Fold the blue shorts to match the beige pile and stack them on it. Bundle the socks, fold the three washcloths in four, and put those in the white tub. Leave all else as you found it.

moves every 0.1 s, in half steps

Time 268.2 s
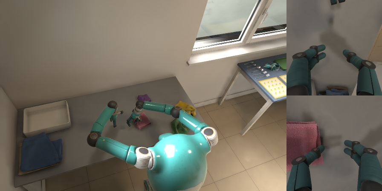C549 R501877492476596484421471446050t500466646i512533646m488533646e588817482 L464855477499600500534500406044t500531646i512470646m488470647e443794405

R496474499
R498474499497500501500
R498476499
R500478500
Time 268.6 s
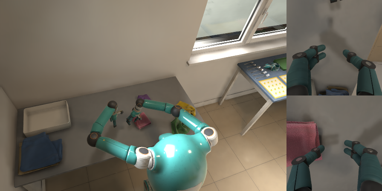C549 R500872492475595482422469446050t500466646i512533646m488533646e588814483 L464855477499600500534500406044t500531646i512470646m488470647e443794405

R500482500
R500488500
R500494500
hold
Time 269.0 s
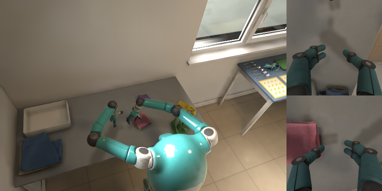C549 R500870492475595483422469446050t500466646i512533646m488533646e588813484 L464855477499600500534500406044t500531646i512470646m488470647e443794405

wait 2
B500499500
B500496500
B499491500
B499486500
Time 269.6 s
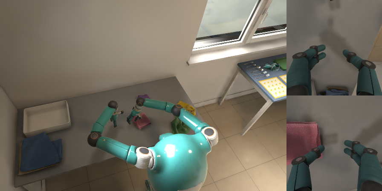C549 R502870492475595482422470446050t500466646i512533646m488533646e589813484 L465855477500600500534500406044t500531646i512470646m488470647e445794406

B498481499
B498477499
B498473499
B498470499
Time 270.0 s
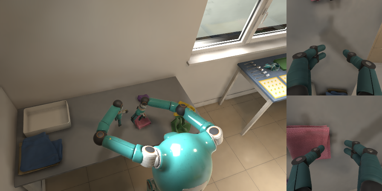C549 R511870495475595483422470446050t500466646i512533646m488533646e599813487 L475855480499600500534500406044t500531646i512470646m488470647e454794408

B497467499
B497465499
B497464499
B497463499
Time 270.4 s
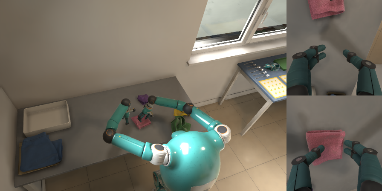C549 R526870499475595483421469446050t500466646i512533646m488533646e614813491 L490854484499600500534500406044t500531646i512470646m488470647e469794413

B496463499
B496463499
B497464499
B497466499
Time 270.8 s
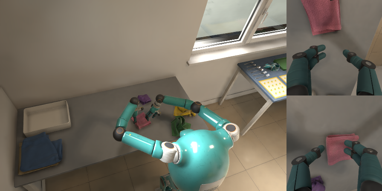C549 R542870503475595483421469447050t500466646i512533646m488533646e630813495 L506854489499600500533500406044t500531646i512470646m488470647e485794417

B497469499
R498500499 B498471499
B498474500
B498478500
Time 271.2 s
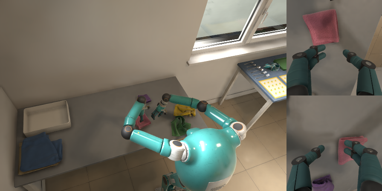C549 R555870507475595483421469447050t500466646i512533646m488533646e642813498 L518854492499600500533500406044t500531646i512470646m488470647e497794421

B498482500
B499487499
B499492499
hold
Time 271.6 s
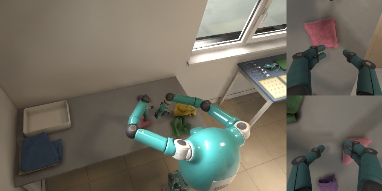C549 R561869508475595483421469447050t500466646i512533646m488533646e648813499 L525854494499600500533500406044t500531646i512470646m488470647e503794422

hold
hold
hold
hold
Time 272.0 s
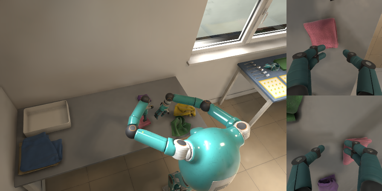C549 R561870508475595483421469447050t500466646i512533646m488533646e648813499 L524855494499600500533500406044t500531646i512470646m488470647e503794422

R515494505501504498500t500504500i500497500m500497500 L507498498
R531488508501508496500t500512500i500488500m500489500 L513498494500502500500
R549484512502512494500t500512500i500488500m500488500 L520500492500504500500
R561482513502516494500t500512500i500488500m500488500 L526504490500504500500
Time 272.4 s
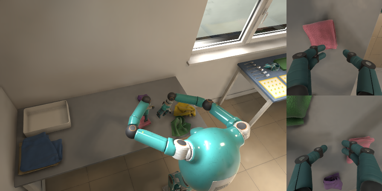C549 R567867510476596485418472451032t500475646i512525647m488525646e654813503 L527854493499600500532500405044t500531646i512470646m488470647e503794422

R571480515502518492500t500505500i500495500m500495500 L535506488500506500500
R577480515501520490500t500505500i500495500m500495500 L540506488500506500500
R579482515501522490500t500503499i500498500m500498500 L544510487500506500500
R582484514501524490500t500511496i500492498m500492498 L547512486501506498500
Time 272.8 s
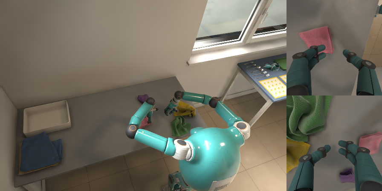C549 R583863513480598490410478464019t500482645i512518647m488518646e669812509 L535856490499600500528501404044t500531646i512470646m488470647e503795422

R583488510502524488500t500503499i500498499m500498499e567488520 L553514486499506497500
R583490510504524489500t500507498i500494498m500494498e565484515 L557514487498506499500
R582492508504524489500t500495502i500502501m500501501 L561516488500506500500
R584494508502526488500i500502501 L563516487500506500500
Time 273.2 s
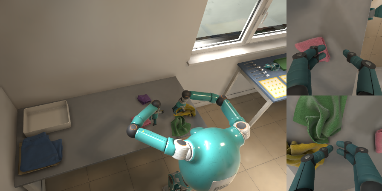C549 R601861516487599496403486480008t500488644i512513645m488513645e684809512 L547859487499600500523501403044t500531646i512470646m488470647e505797426

R585502504497526491500 L569522487501508498500
R583504504494528494500 L573522488501510498500
R580508499492528493500 L577524489500510500500
R577512496492526493500 L579528490500508500500
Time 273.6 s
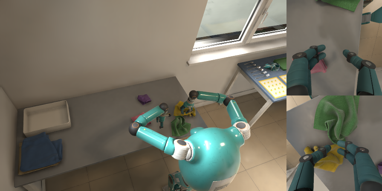C549 R619862516491599495400491501015t500483645i512516646m488515646e699810512 L563864484500600500517500401044t500531646i512470646m488470647e508802433

R574514492491526495500 L580530492500508500500
R568516491493524496500 L578532492500508500500
R565520487493524496500 L578532494500508500500
R561522486493522496500 L576534493500508500500
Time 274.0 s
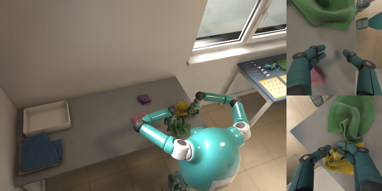C549 R635865514493599491402495520015t500483645i512516646m488515646e713812509 L580871483499600500511500401044t500531646i512470646m488470647e517809443

R553522486493520496500 L571532496500506500500
R546520488495518496500 L564528498501506498500
R535518490497514497500 L551522498501506498500
R526514492497510497500 L537516497
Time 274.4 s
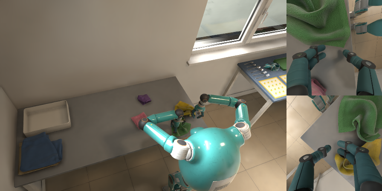C549 R645870512494599488406499533015t500483645i512516646m488515646e722813506 L594877482500600500506500400044t500531646i512470646m488470647e526815451

R514508496 L519508500
L506504500
hold
hold
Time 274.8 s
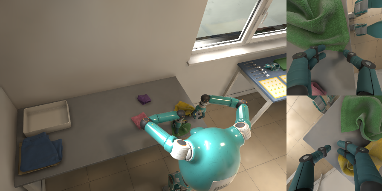C549 R647871511495599487406500535015t500483645i512516646m488515646e724813505 L596878482500600500506500400044t500531646i512470646m488470647e527816452

hold
hold
hold
R498500499 L498500499
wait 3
L500504500
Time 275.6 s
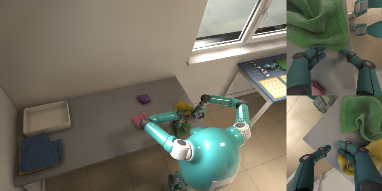C549 R646871511495599487406500535015t500483645i512516646m488515646e723813505 L596878482500600500506500400044t500531646i512470646m488470647e527816452

L501508498
L503512499502500501500
L503514499
L502516501
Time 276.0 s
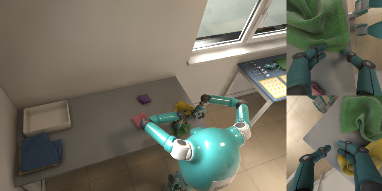C549 R646871511495599487406500535015t500483645i512516646m488515646e723813505 L596880481500600501506501400044t500531646i512470646m488470647e528818452

L502518501502500501500
L502518501
L501518498503502499500
L501518498
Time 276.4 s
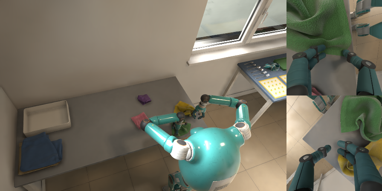C549 R646871511495599487406500535015t500483645i512516646m488515646e723813505 L597884482500600502506502400044t500531646i512470646m488470647e528820451

L501516498502500501500
L502512501
L500508500502500501500
L500506500
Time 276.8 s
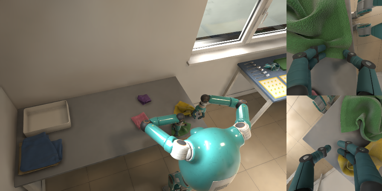C549 R646871511495599487406500535015t500483645i512516646m488515646e723813505 L597887481500600504505504400044t500531646i512470646m488470647e528821451

hold
hold
hold
R500500500 L499504502t500495500i500504500m500505500
L499504504
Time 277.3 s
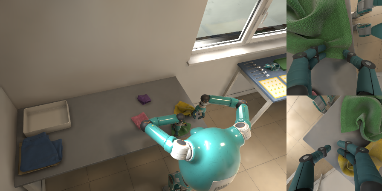C549 R646871511495599487406500535015t500483645i512516646m488515646e723813505 L597887481500600504505504400041t500530646i512471646m488472647e528821451

L500504506t500495500i500504500m500505500
L499504508t500495500i500504500m500505500
L499502508t500495500i500504500m500505500
L499504508t500495500i500504500m500505500
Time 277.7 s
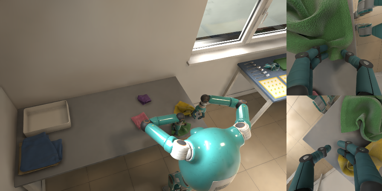C549 R646871511495599487406500535015t500483645i512516646m488515646e723813505 L597887483500600503505503400031t500525646i512476646m488478647e529821451

L500504506t500495500i500504501m500505500
L498502506t500495500i500504501m500505500
L498504508t500495500i500504500m500505500
L499504508t500495500i500505500m500505500
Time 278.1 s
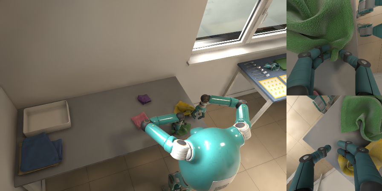C549 R647871511495599487406500535015t500483645i512516646m488515646e723813505 L597887484500600504505504400021t500520646i512481646m488484647e529821452

L500504506t500495500i500505500m500505500
L500504506t500495500i500504500m500505500
L500504506t500495500i500505500m500505500
L498504506t500495500i500504500m500505500
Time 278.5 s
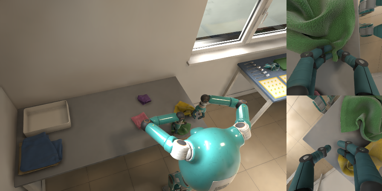C549 R647871511495599487406500535015t500483645i512516646m488515646e723813505 L597887485500600504505504400011t500515646i512486646m488489647e529821452

L498504506t500494500i500504500m500505500
L498504506t500494500i500505501m500506500
Lt500499499i500505500m500506499
L499504504i500506500m500507499
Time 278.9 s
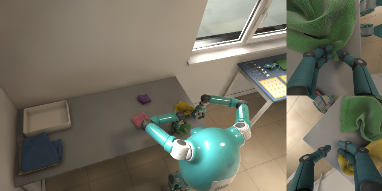C549 R647871511495599487406500535015t500483645i512516646m488515646e723813505 L597887486500600504505504400007t500514647i512489647m488492647e529820452

Li500507499m500507499
Li500507499m500506499
Li500502499m500502499
Lt500485494i500511495m500510495
Lt500475487i500519490m500518490
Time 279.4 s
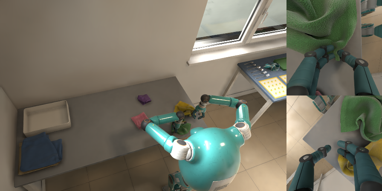C549 R646871511495599487406500535015t500483645i512516646m488515646e723813505 L597887486500600504505504400004t500515646i512491647m488496647e529820452

Lt500468482i500525486m500523486
Lt500471483i500522488
hold
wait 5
R497502497 L498502499499496496500
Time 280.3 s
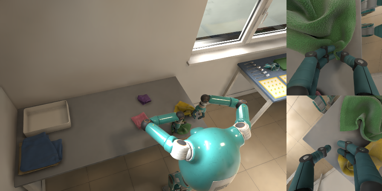C549 R646871511495599487406500535015t500483645i512516646m488515646e723813505 L597887486500600504505504400000t500513645i512494646m488497646e529820452

R491506495502500501500 L496500499501494492500
R486508491504500501500 L495498496502494488500
R482508490505500504500 L495496496503492484500
R481510488505498504500 L492494498504490482500
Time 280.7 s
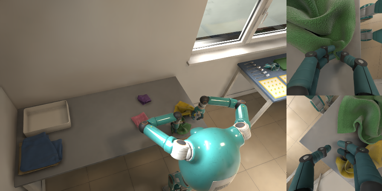C549 R643872509493599490406497535015t500483645i512516646m488515646e722815505 L596886486510599506511505401000t500513645i512495646m488497646e525821448

R479510487506498502500 L492494498504488480500
R477510486506498502500 L492494498502488480500
R477512486505498504500 L492494498502488480500
R480512485505500504500 L492494498504488480500
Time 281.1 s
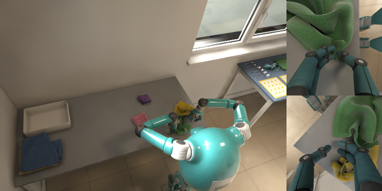C549 R639875506492599494406494534015t500483645i512516646m488515646e719817506 L594885486523597510521505402000t500513645i512495646m488498646e519822440

R480512485506500502500 L492494498504488480500
R479510487504498501500e484504505 L492494498502490482500
R480510489504498501500 L494494498502490482500
R485508493 L496496499502492486500
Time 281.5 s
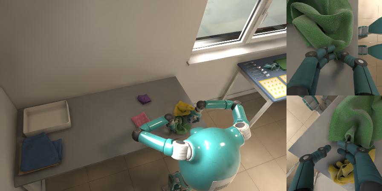C549 R634877504491600497406492533015t500483645i512516646m488515646e715819506 L593883485535593514529504404000t500513645i512495645m488498646e514823432

R490506492502500501500 L496498499503494490500
hold
hold
L500500500
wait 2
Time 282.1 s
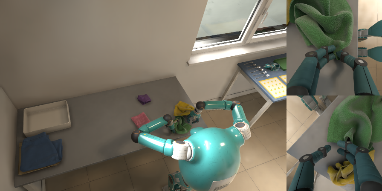C549 R633877503490600498406492533015t500483645i512516646m488515646e714819507 L593883485537591516531504405000t500513645i512495645m488498646e512824430

R499502497502502501500
R496504492502504501500
R493506489502508501500
R492508487502510501500
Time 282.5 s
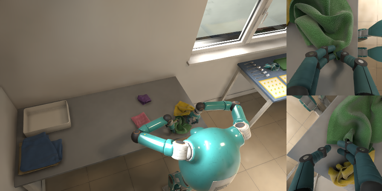C549 R632878502490599500407491537015t500483645i512516646m488515646e713820506 L593883485537591516531504405000t500513645i512495645m488498646e512824430

R492510487504512499500
R492512487504512499500
R492514487504514499500
R495516490504516499500
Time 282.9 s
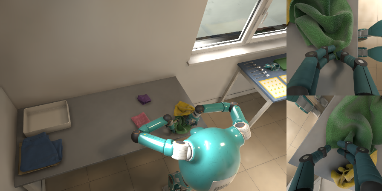C549 R631881499490599503411490544015t500483645i512516646m488515646e711823506 L593883485537591516531504405000t500513645i512495645m488498646e512824430

R496520492502514501500
R497520495502510501500
R501520498
R500516500
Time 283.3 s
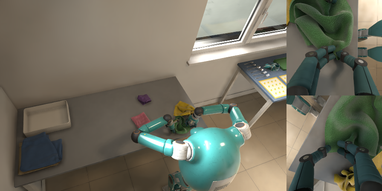C549 R630885498491599505414489551015t500483645i512516646m488515646e710826505 L593883485537591516531504405000t500513645i512495645m488498646e512824430

R500514500
R500510500
R500506500
hold
hold
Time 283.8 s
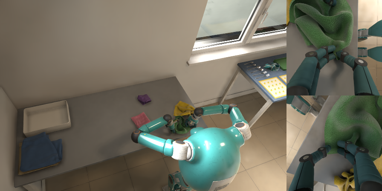C549 R630887498491599505414489551015t500483645i512516646m488515646e710827504 L593883485537591516531504405000t500513645i512495645m488498646e512824430

R497502503t500490500i500509500m500510500
R492502506t500482500i500514500m500515500
R489502507t500480500
R490502505t500483500
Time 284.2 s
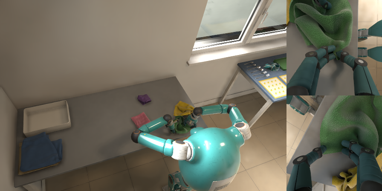C549 R628887499491599505414489551042t500469644i512528646m488528646e709827505 L593883485537591516531504405000t500513645i512495645m488498646e512824430

R494502504499500497500t500488500
R497502503499500496500t500492501
R497502501499500496500t500503501i500496500m500496500
R497502501497500497500t500516498i500490498m500489498
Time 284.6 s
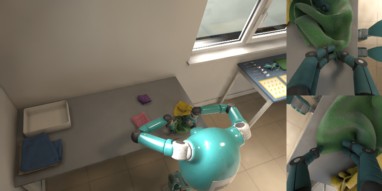C549 R628887500494600504414492551046t500464645i512527646m488528646e706827505 L593883485537591516531504405000t500513645i512495645m488498646e512824430

R497502501497500497500t500526493i500482495m500482495
R497502501499500497500t500525493i500483495m500482495
R499502502499500496500t500513497i500489498m500490498
R499502502497500495500t500486506i500513504m500513504
